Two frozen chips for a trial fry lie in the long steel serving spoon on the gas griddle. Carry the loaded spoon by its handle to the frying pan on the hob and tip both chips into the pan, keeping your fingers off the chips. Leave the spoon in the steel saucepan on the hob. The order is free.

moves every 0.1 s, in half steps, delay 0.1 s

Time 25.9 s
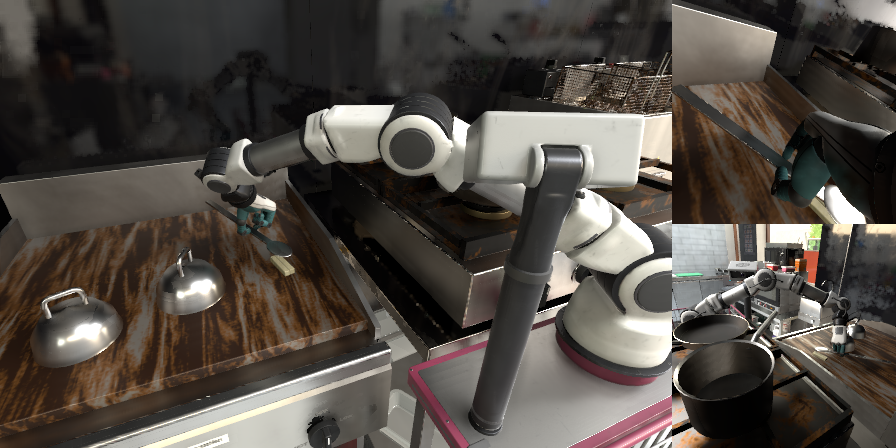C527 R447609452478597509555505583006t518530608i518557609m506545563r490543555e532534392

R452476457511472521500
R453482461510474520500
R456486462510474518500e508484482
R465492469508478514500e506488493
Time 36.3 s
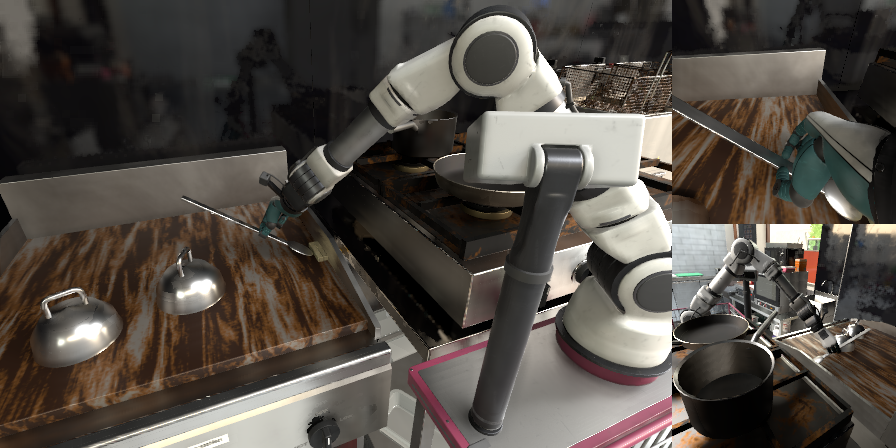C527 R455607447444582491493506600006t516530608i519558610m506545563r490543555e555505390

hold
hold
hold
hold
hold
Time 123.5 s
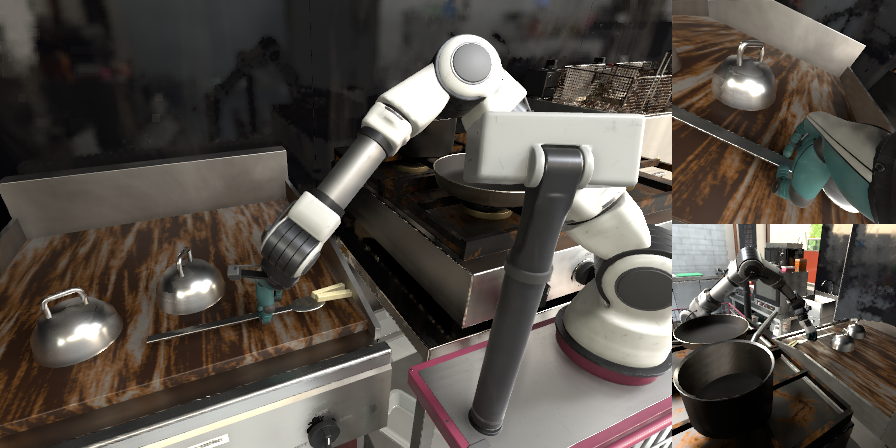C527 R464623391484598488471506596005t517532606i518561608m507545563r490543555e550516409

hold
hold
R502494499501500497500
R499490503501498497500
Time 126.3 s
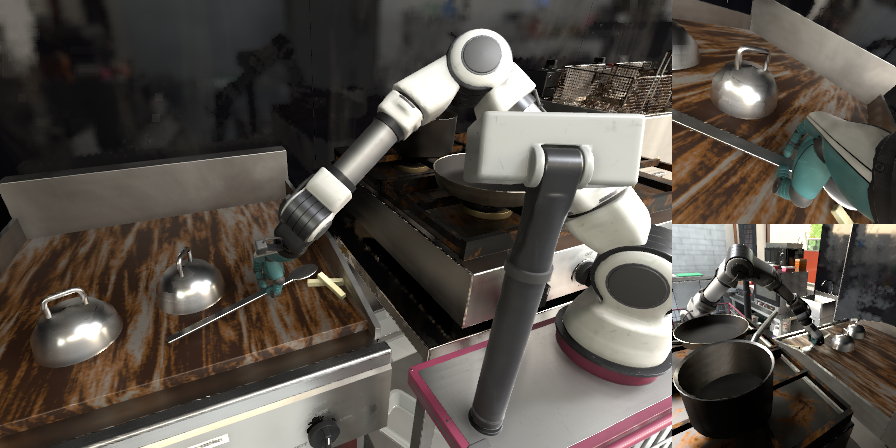C527 R464621408491599486441506581005t517532606i518561608m507545563r490543555e560514422

hold
hold
R495496493500502500500
R489496485501504502500
R486496476503510503500
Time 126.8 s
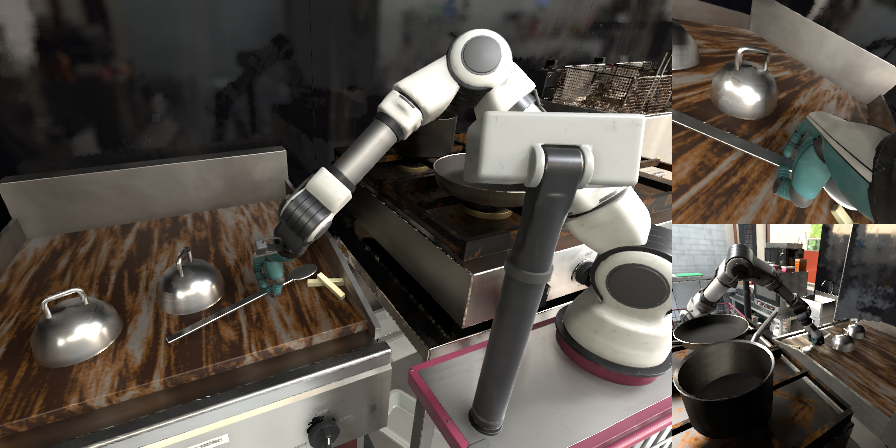C527 R463621407491599486442506581005t517532606i518561608m507545563r490543555e559514422

R485496469505516502500
R495496463505520502500
R508498462506522504500
R513502469503518503500
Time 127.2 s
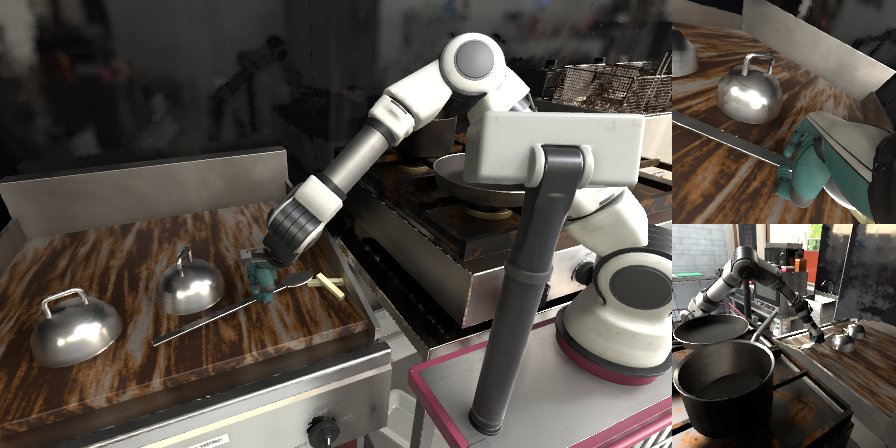C527 R461621401487599490452502588005t517532606i518561608m507545563r490543555e554515414

R512508478503512501500
R508510488
R504508494500502500500t501506497i502492496
R502504499500502500500t500502499i500497499
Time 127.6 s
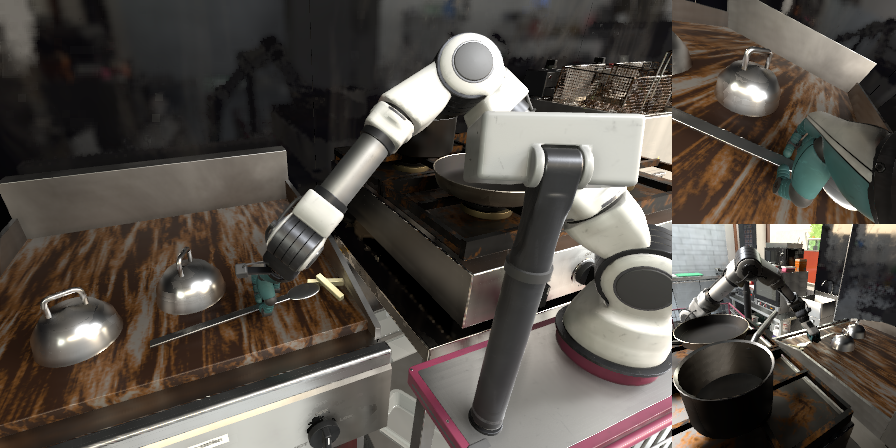C527 R462623397485599493459501591005t517532606i518561608m507545563r490543555e552515411

Rt500499500i500501500
Rt500496501i499504500
Rt499494501i499506500
Rt500494500i499508500m500499505r500498504
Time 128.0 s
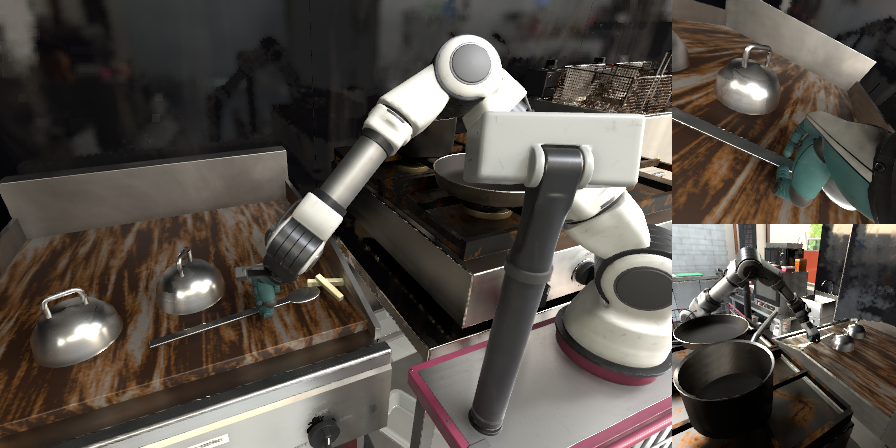C527 R462624397485599493460501592007t517531606i518562608m507545563r490543555e551516411

Ri499505499m500498507r500497506
Rm500498508r500498508
Rm500500506
R499496498501498497500m500501505r500500505
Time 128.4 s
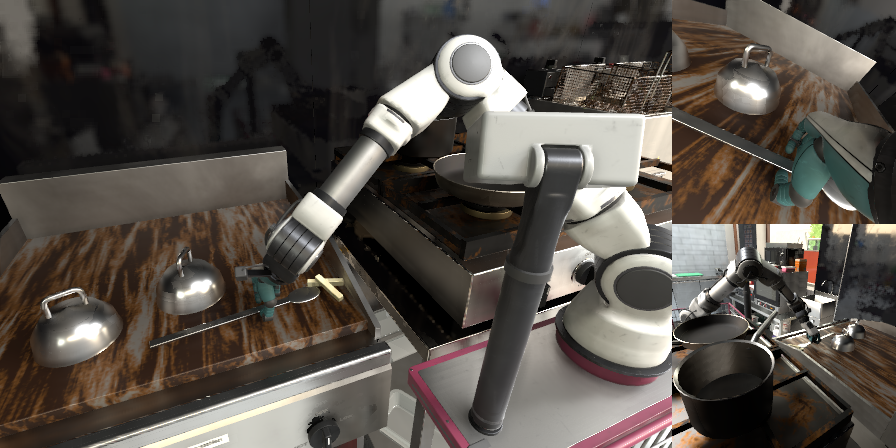C527 R462624397485599493460501592015t517525607i517569608m507543569r490540561e551516411

R496496495504496494500
R492494492506496489500
R492494492507496486500
R493494494506494489500
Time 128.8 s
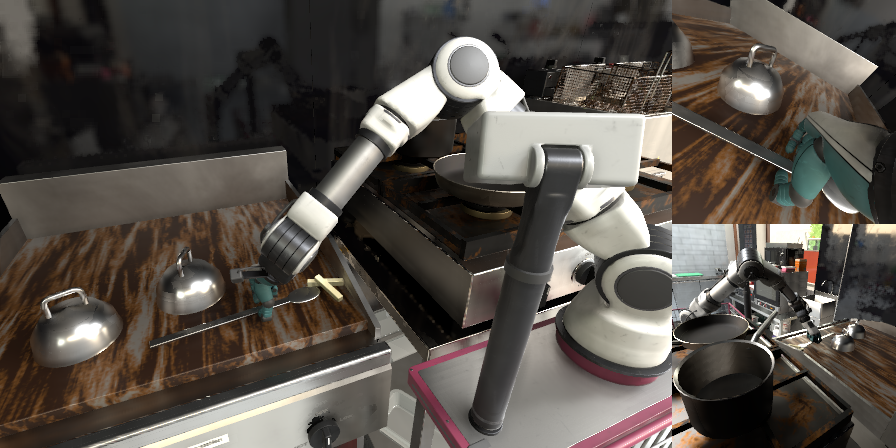C527 R461623396490599495458500591016t517525606i517569608m507544574r490540566e550517410

R496496495505496491500
R498496496
hold
hold
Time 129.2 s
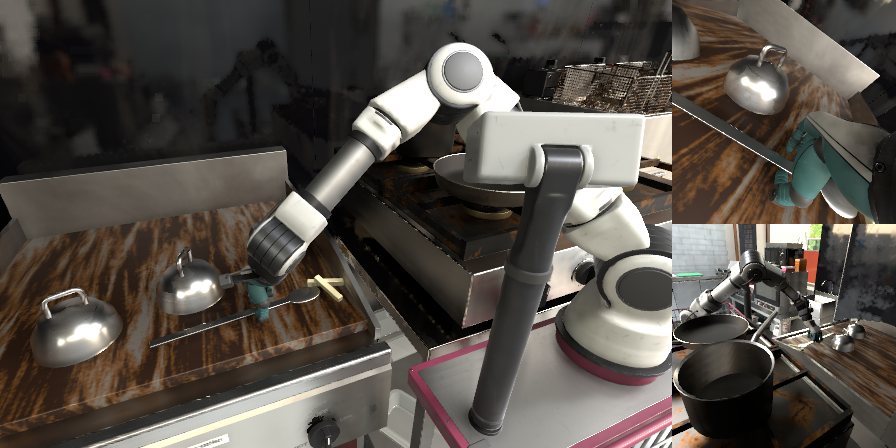C527 R460623396497600498456500590016t517525606i517569608m507544574r490540566e548518409

hold
hold
hold
hold
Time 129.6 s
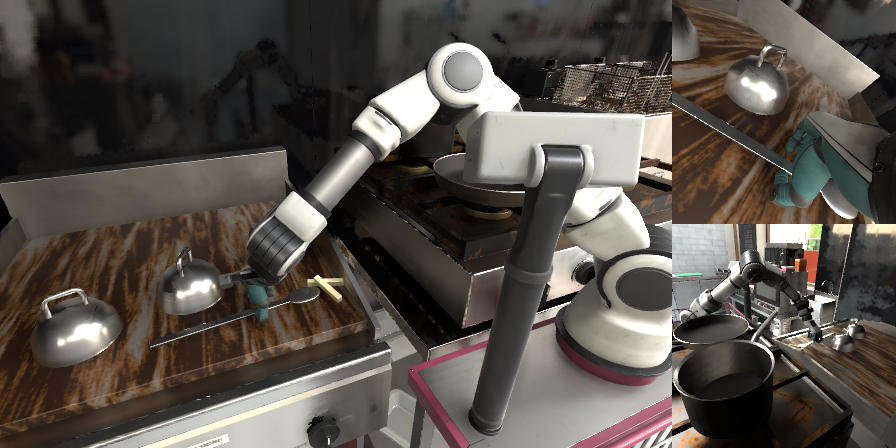C527 R460623396497600498456500590016t517525606i517569608m507544574r490540566e548518409

hold
hold
hold
hold
hold
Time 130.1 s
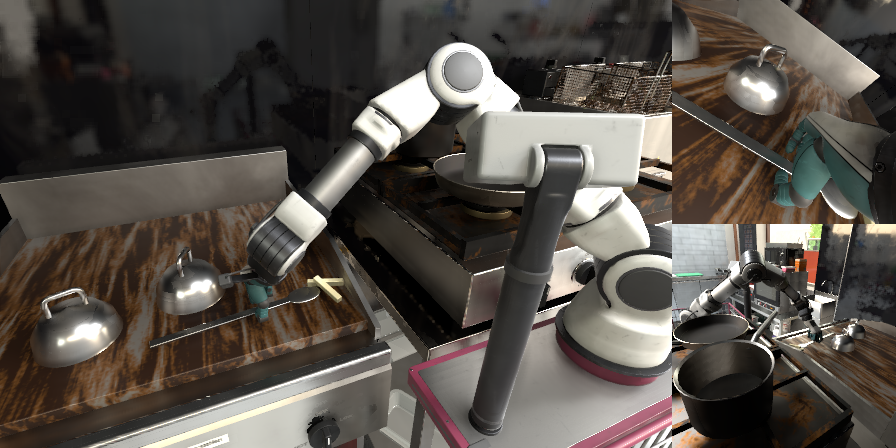C527 R460623396497600498456500590016t517525606i517569608m507544574r490540566e548518409

hold
hold
hold
hold
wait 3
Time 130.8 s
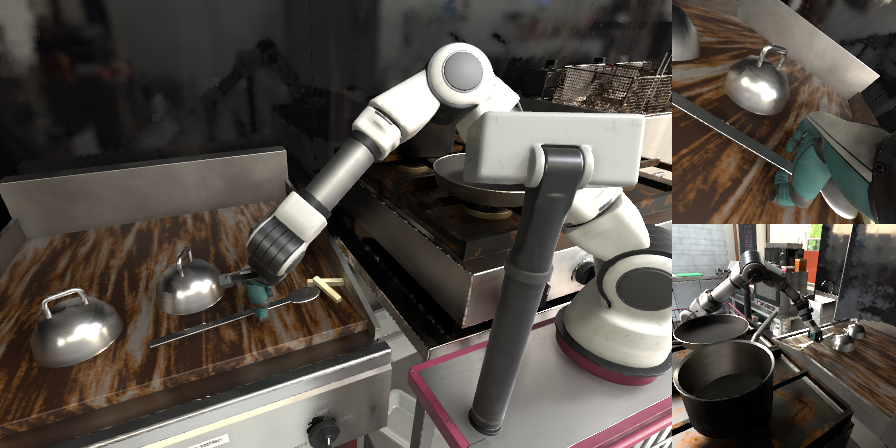C527 R460623396497600498456500590016t517525606i517569608m507544574r490540566e548518409

hold
hold
hold
R502502499500498500500
R504506500500496500500t500505500i500495500
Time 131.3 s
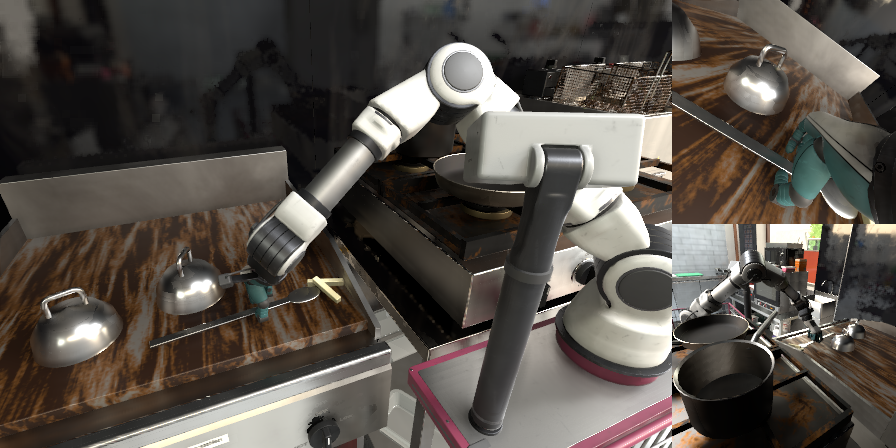C527 R460623396497600498456500590016t517525606i517569608m507544574r490540566e548518409

hold
R504496500
Rt500502500i500495500
Ri500495500
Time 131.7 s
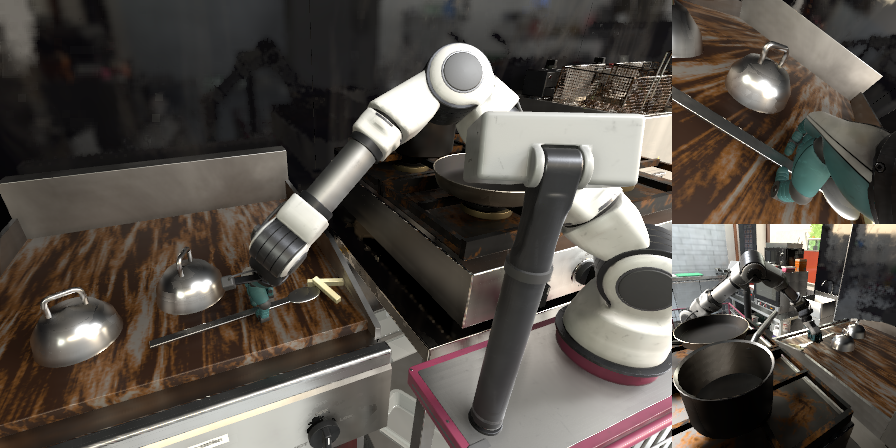C527 R461624396497600498454500589009t517530607i518565608m507544574r490540566e548518409

Rt500501500
Rt500503500i500495500
Rt500504500i500497500
Rt500500499i500498499
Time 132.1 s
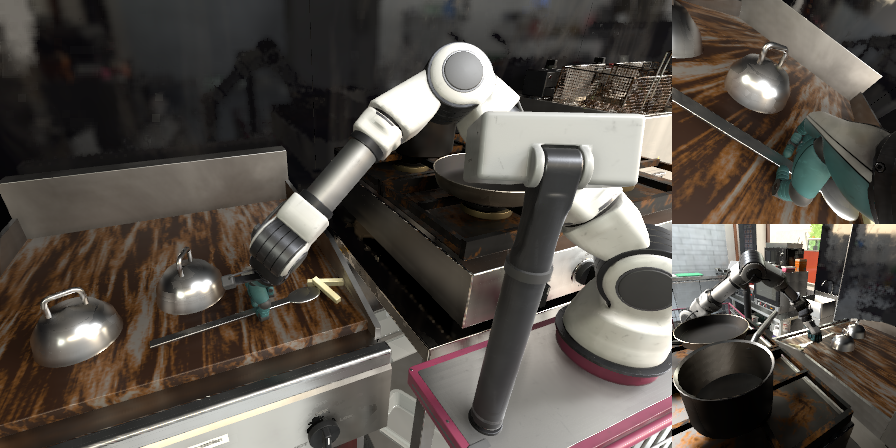C527 R461624396497600498454500589006t517531607i518560608m507544574r490540566e548518409

Rt501503497i501495497m500500498r500500498
Rm500500497r500500497
Rt501506498i501495498m500500497
Ri501493497m500500497r500500497
Rm500500497r500500497
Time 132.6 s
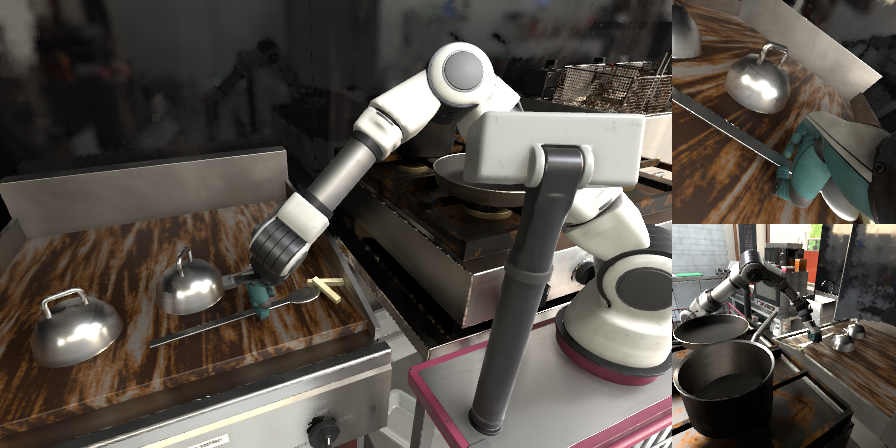C527 R461624396497600498454500589005t518532607i518560608m507544571r490540563e548518409

Rt500507497i501492496m500500497
R502496499t501507496m500500497r500501498
R504496500502500506500t501508496i502491495m500500497r500501498
R507492501503502512500
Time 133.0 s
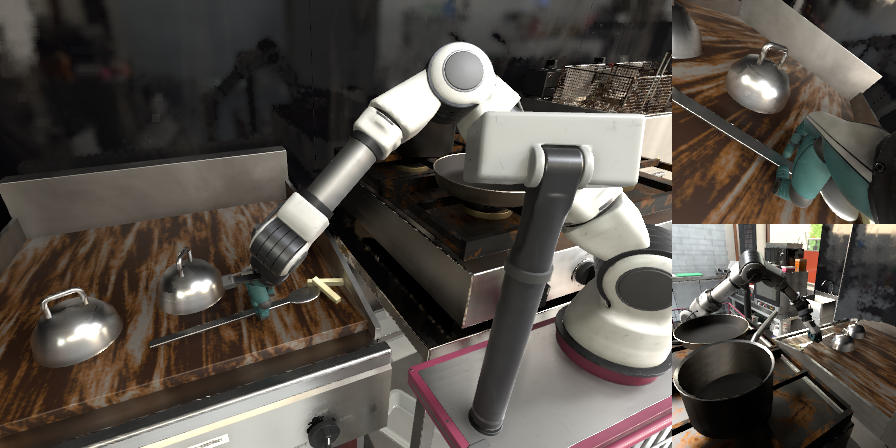C527 R461623396497600498454500589005t517532607i518560608m507544568r490541560e548518409

R511488500502504521500t501509495i502490494m500501498r500501498
R513484501502504525500
R518486497498504522500t501510495i502489494m500501498r500501498
R518488492495504515500
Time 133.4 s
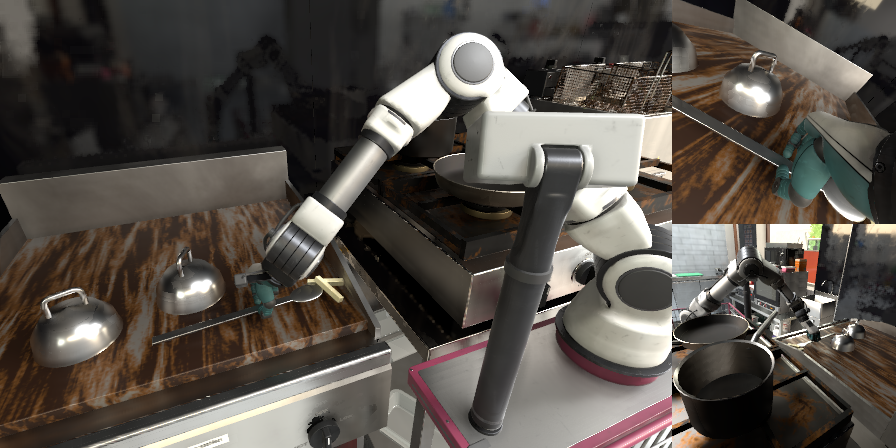C527 R462622396484599500456493590005t518532607i518560608m507545565r490542558e551514408

R521490489492502508500
R521492487491502499500
R523496493492500497500
R524498501494498496500
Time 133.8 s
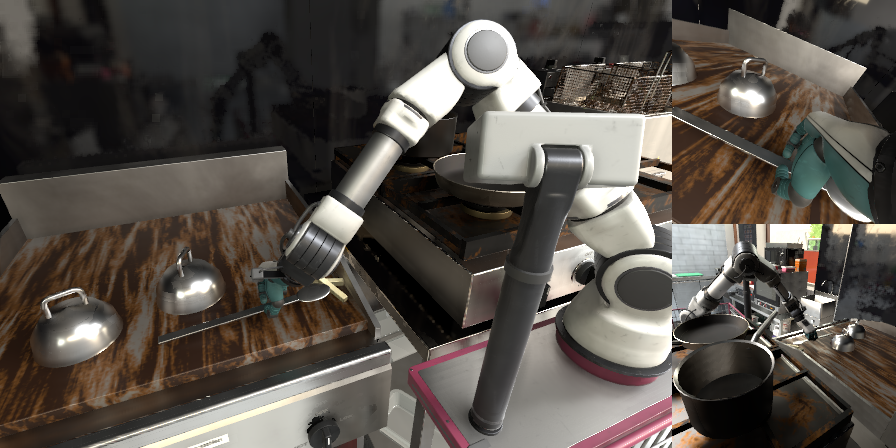C527 R466620394478597495459495591005t518531607i519559608m507545564r490543557e556510408

R526498506496498495500
R526500511498498494500
R528502510498496494500
R525500509496496495500t500511493i501491495m500500499r500501499
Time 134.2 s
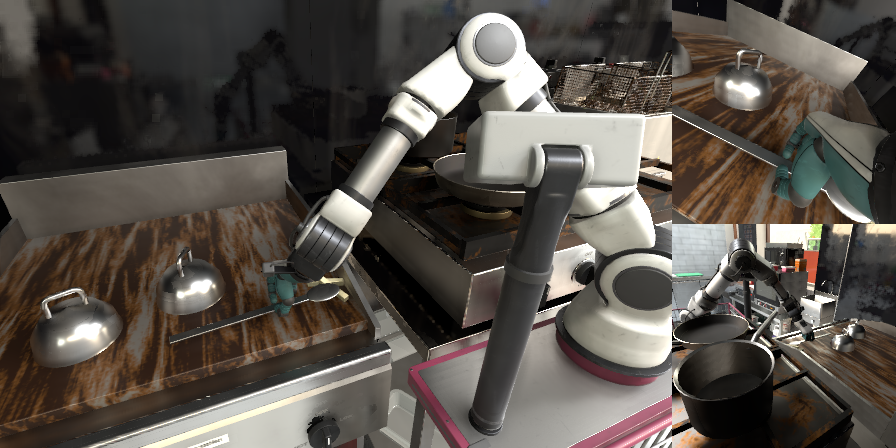C527 R471621395480598492457499590005t518531608i519559608m507545564r490543557e558508410

R523500508498496494500
R515500505498498496500
R510500502
R505500502499500498500
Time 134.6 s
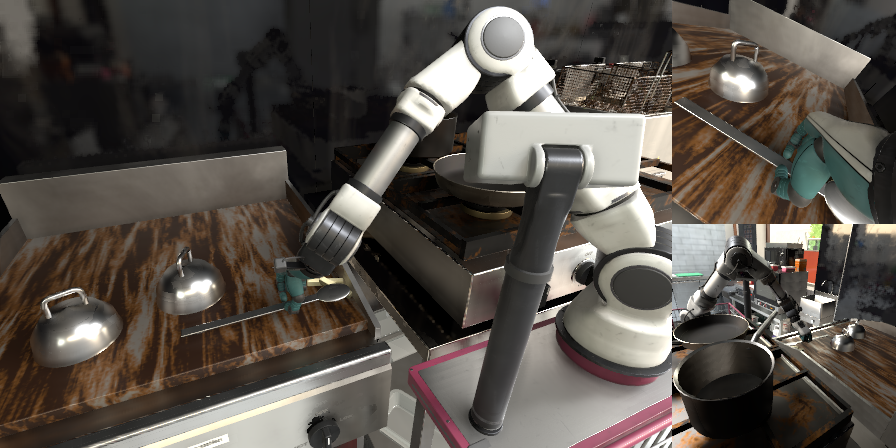C527 R476621397484598489455502589005t519531608i518559607m507545563r490544556e562506411

hold
hold
R498498496
R494496496
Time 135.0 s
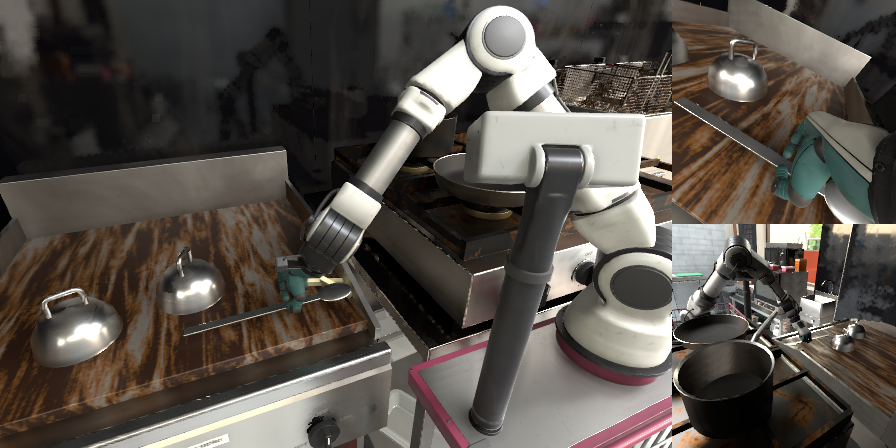C527 R476621397484598489455503589006t519531608i518559607m507545563r490544556e562506411

R482494492502496499500
R470494491504492498500
R461496490506488498500
R459498491507486497500e476524504
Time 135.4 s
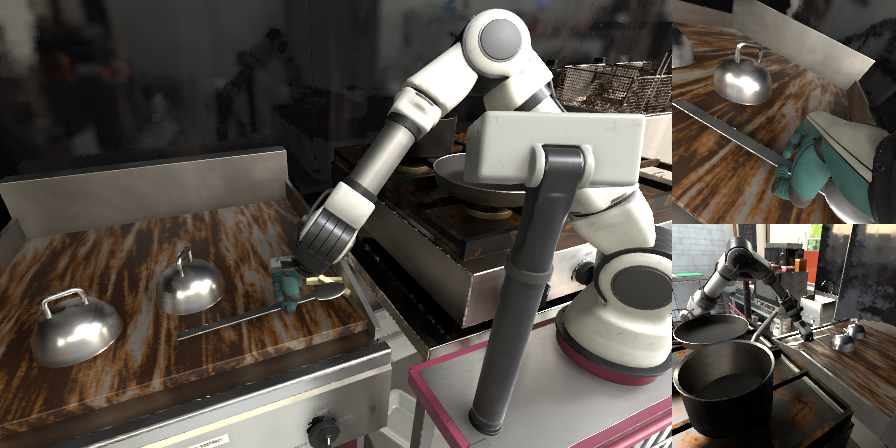C527 R472621396486598490453502588006t519531608i518559608m507545563r490544556e560508411

R469504493506490498500
R481510497504494498500
R491510499
R497508499
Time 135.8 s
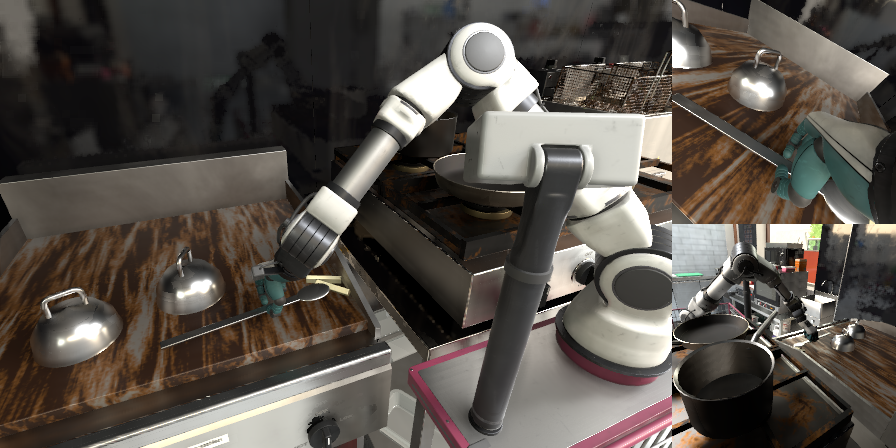C527 R466622395488599493447500585006t519531607i518560608m507545563r490544556e555512412

R499508498
hold
Rt498511493i502490496
hold
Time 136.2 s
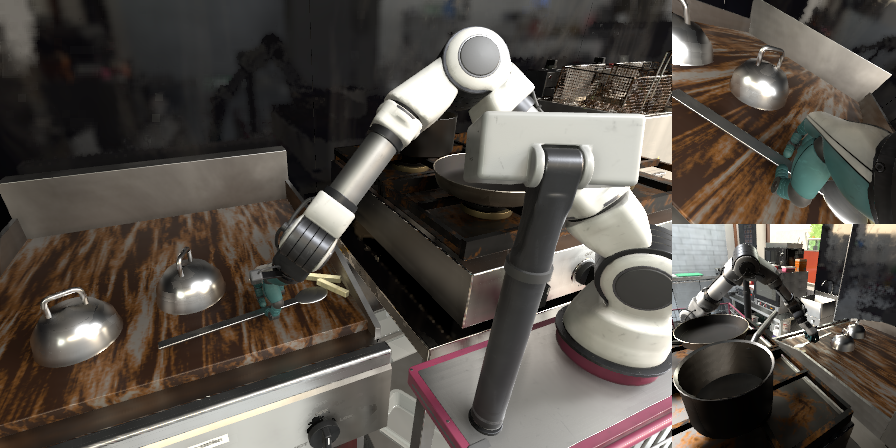C527 R465624395488599493446500584006t519532607i518560608m507545563r490544556e554513412

Rt499508495i502492496
Rt499503499i500497499
Rt500499500i499501500
Rt500496501i499503500
Rt500494501i499506500
Rt499494500i499508500m500499505r500498504
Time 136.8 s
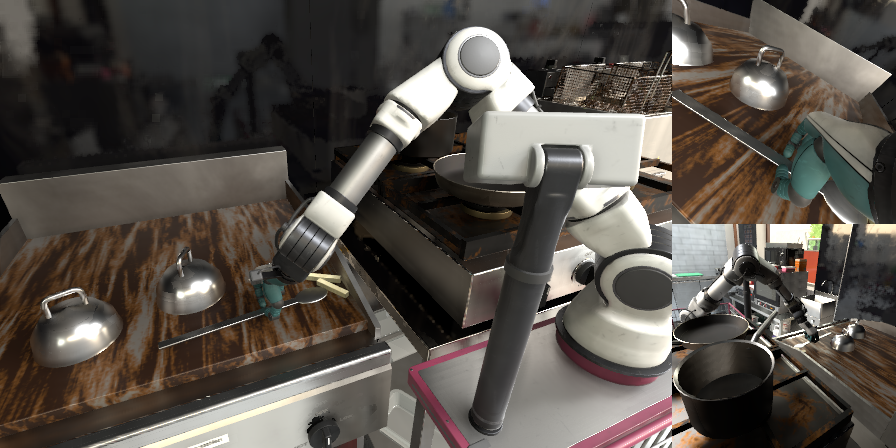C527 R465624395488599493446500584007t519531607i518561608m507545563r490544556e554513412

Rt499497499m500499506r500497506
Ri500502499m500500506r500497507
Rm499500506r500499506
R499496498501502497500m499500505
